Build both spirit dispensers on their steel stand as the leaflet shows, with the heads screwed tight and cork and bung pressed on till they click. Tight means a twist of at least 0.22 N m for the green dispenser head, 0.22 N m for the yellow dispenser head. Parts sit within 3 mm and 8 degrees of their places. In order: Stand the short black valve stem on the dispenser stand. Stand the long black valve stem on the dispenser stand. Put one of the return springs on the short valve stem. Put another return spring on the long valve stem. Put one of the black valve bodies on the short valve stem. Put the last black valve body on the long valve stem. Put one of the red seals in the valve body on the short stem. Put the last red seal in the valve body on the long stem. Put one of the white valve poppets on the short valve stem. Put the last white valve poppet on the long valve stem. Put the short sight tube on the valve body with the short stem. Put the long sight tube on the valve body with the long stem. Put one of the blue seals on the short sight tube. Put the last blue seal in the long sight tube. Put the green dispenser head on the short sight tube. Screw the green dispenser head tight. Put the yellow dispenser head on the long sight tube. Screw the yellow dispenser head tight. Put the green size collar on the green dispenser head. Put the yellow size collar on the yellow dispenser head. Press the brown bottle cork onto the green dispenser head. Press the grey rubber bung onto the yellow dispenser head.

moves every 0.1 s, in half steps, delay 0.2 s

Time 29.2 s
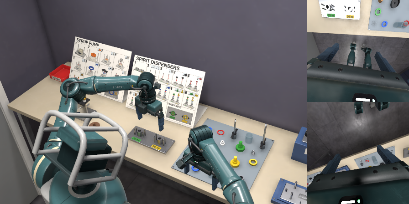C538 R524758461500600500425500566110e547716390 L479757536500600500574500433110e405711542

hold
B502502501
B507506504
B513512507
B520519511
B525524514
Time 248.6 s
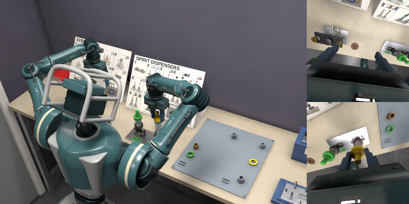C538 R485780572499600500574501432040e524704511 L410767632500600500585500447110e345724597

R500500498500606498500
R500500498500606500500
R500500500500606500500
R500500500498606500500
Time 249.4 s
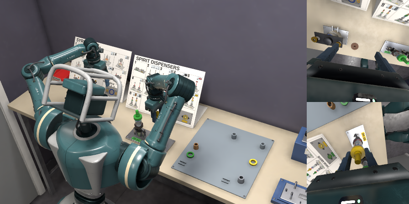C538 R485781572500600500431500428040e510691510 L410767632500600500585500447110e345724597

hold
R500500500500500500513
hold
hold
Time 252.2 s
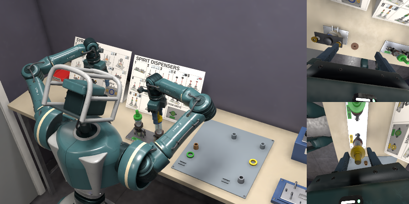C538 R485781572500600500524500597053e532718513 L410767632500600500585500447110e345724597

R500500500500394502500
R500502500500394500500e504516503
R500502500500394500500
R498500500500394500500
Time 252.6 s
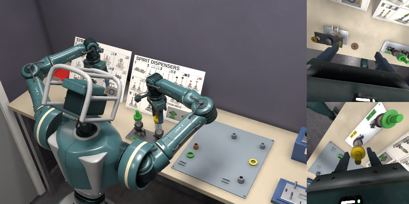C538 R485780572499600500447500585053e533723514 L410767632500600500585500447110e345724597

R500500500500396500500
R500500500500394500500e502510502
R500500502500394500500
R500500500500402500500
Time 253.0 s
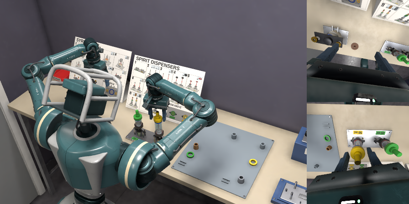C538 R485781572500600500402500521053e534727514 L410767632500600500585500447110e345724597

R500500500500438500500
hold
hold
hold
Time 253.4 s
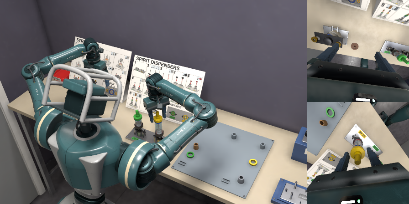C538 R485781572499600500410500456053e534729515 L410767632500600500585500447110e345724597

R500500500500500500483
hold
hold
hold
hold
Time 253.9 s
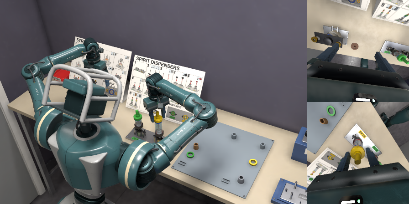C538 R485781572500600500411500455042e534729515 L410767632500600500585500447110e345724597

hold
R500500500500524500494
R500500500500568500500
R500500500500596500500e496482497
R500500500500604500500
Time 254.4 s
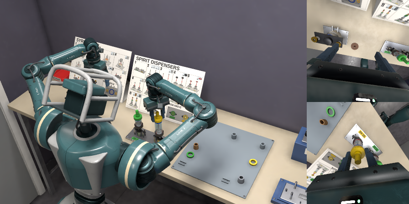C538 R485781572500600500408500461041e534729515 L410767632500600500585500447110e345724597

R500500500500606500500
R500500500500606500500
R500500500500606500500e495480497
R500500500500606500500
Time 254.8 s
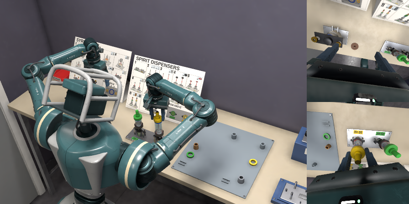C538 R485781572500600500407499536040e534726514 L410767632500600500585500447110e345724597

R500500500500606500500
R500500498500606500500e495480497
R500500498500606500500
R500500500498606500500
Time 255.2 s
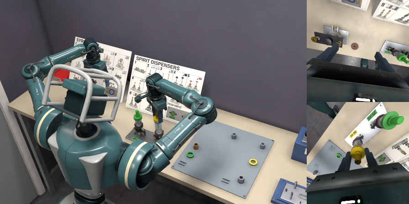C538 R485781572500600500461500592040e533722514 L410767632500600500585500447110e345724597

R500500500498606500500e490478498
R500500500500606500500
R500500498500606500500
R500500500500606500500e489476496
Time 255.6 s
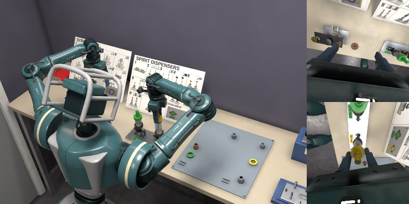C538 R485781572500600500539500592040e531717513 L410767632500600500585500447110e345724597

R500500500500606500500
R498500500500606500500
R500500500500606500500
R500500500500606500500e484472497
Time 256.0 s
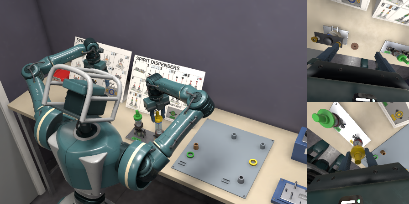C538 R485781572500600500593500536040e529712512 L410767632500600500585500447110e345724597

R500500500500608500500
R500500500500606500500
R500500500500606500500
R500500500500606500500e474468497
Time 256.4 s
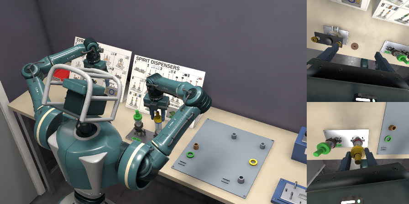C538 R485781572500600500590500457040e526707511 L410766632500600500585500447110e345724597

R500500500500606500500
R500500500500606500500
R500500500500606500500
R502500500500606500500
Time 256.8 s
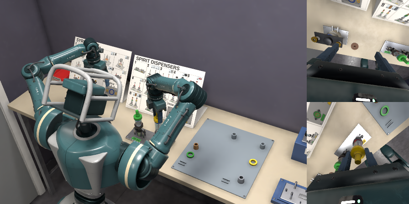C538 R485781572499600500532500405040e521701511 L410767632500600500585500447110e345724597

R500500500498606498500
R500500500498606498500
R500500500500582500500
R502498500500540500500
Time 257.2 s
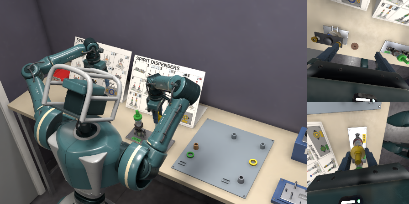C538 R485781572499600500453500412040e515695510 L410767632500600500585500447110e345724597

hold
hold
hold
R500500500500498500512
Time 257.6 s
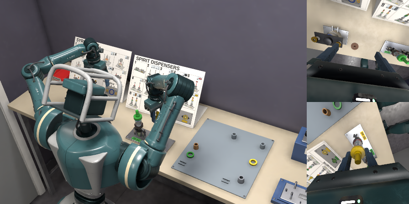C538 R485781572499600500424499435040e511692510 L410767632500600500585500447110e345724597

hold
hold
hold
R500500500500476498500
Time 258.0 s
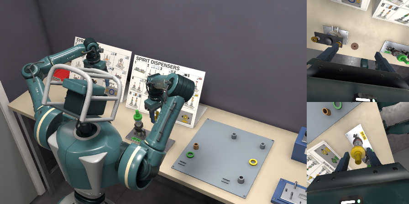C538 R485781572499600500424499435052e511692510 L410767632500600500585500447110e345724597

R500500500500434500500
R498500500500404500500
R500500500500394500500
R500502498500394500500e528526502
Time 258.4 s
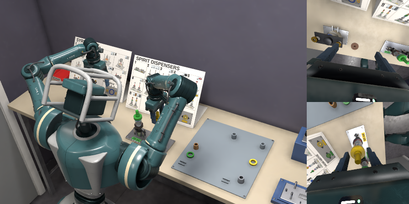C538 R485781572500600500450500414052e513694510 L410767632500600500585500447110e345724597

R500502500500394500500
R500500500500394500500
R500500500500394500500
R500500500500394500500
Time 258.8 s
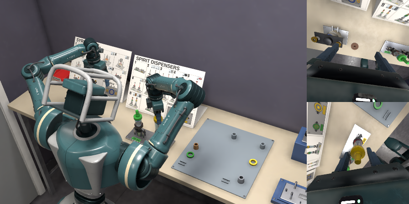C538 R485781572500600500528500404052e520700511 L410767632500600500585500447110e345724597

R500500500500394502500
R500502500500394502500e516524503
R500502500500394500500
R500500500500394500500
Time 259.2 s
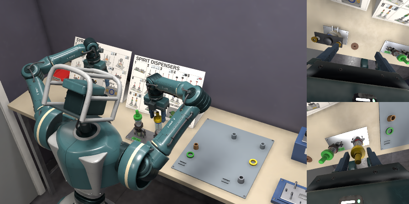C538 R485781572499600500589501454052e526707511 L410767632500600500585500447110e345724597

R500500500500394500500
R500500500500394500500
R500500500500394500500e509520504
R500500500500394500500
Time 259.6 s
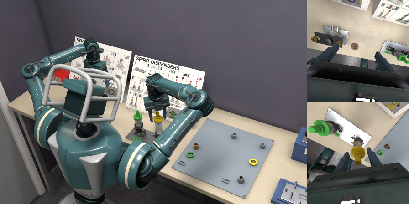C538 R485781572500600500595500532052e529712512 L410767632500600500585500447110e345724597

R500500500500394500500
R498502500500394502500
R500502500500394502500e507520504
R500500500500394500500
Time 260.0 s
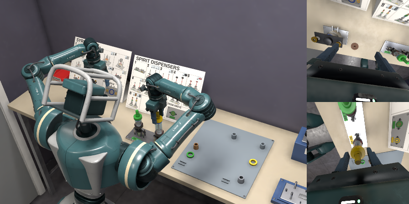C538 R485781572500600500542500591052e531717513 L410767632500600500585500447110e345724597

R500498500500394500500
R500500500500394500500
R500500502500394500500e504514503
R500502500500394500500
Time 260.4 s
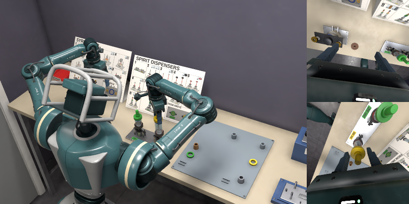C538 R485781572500600500464500593052e533722514 L410767632500600500585500447110e345724597

R500500500500394500500
R500500500500394500500
R500500500500394500500e502510502
R500502500500394500500
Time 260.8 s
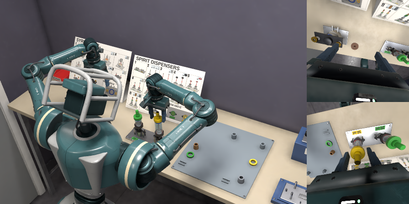C538 R485781572500600500408500538052e534726514 L410767632500600500585500447110e345724597

R498500500500394500500
R500500500500418500500
R500500500500460500500
hold
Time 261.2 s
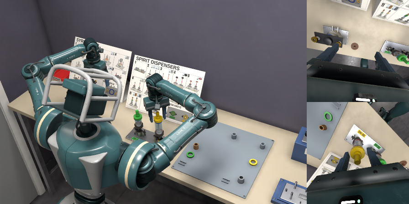C538 R485781572499600500407500462052e534729515 L410767632500600500585500447110e345724597

hold
R500500500500500500484
hold
hold
